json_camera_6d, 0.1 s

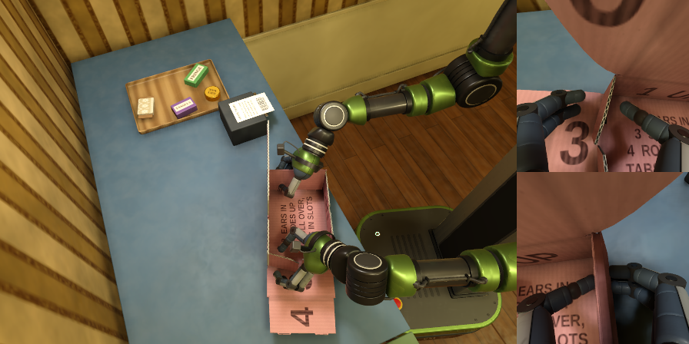R 58 35 1034, -52 53 67, 4 -77 64, 13, tips 0 -15 127, 12 15 128, -12 16 129. L 49 209 877, -68 34 65, 5 -86 50, 48, tips 0 31 134, 12 -31 135, -12 -37 137. Base. Camera 921, -3 -52 -86
{"right": {"position": [0.058, 0.035, 1.034], "rotation": [-0.854, -0.362, -0.373, 0.045, -0.767, 0.640], "gripper": 0.013, "thumb": [0.000, -0.015, 0.127], "index": [0.012, 0.015, 0.128], "middle": [-0.012, 0.016, 0.129]}, "left": {"position": [0.049, 0.209, 0.877], "rotation": [-0.728, -0.372, -0.575, 0.047, -0.865, 0.500], "gripper": 0.048, "thumb": [0.000, 0.031, 0.134], "index": [0.012, -0.031, 0.135], "middle": [-0.012, -0.037, 0.137]}, "base": [0.000, 0.000, 0.000]}

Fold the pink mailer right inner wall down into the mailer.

{"right": {"position": [0.058, 0.036, 1.035], "rotation": [-0.856, -0.362, -0.370, 0.044, -0.763, 0.645], "gripper": 0.000, "thumb": [0.000, -0.003, 0.120], "index": [0.012, 0.006, 0.126], "middle": [-0.012, 0.007, 0.125]}, "left": {"position": [0.061, 0.189, 0.852], "rotation": [-0.836, -0.311, -0.453, 0.053, -0.866, 0.497], "gripper": 0.072, "thumb": [0.000, 0.044, 0.145], "index": [0.012, -0.045, 0.146], "middle": [-0.012, -0.046, 0.146]}, "base": [0.000, 0.000, 0.000]}
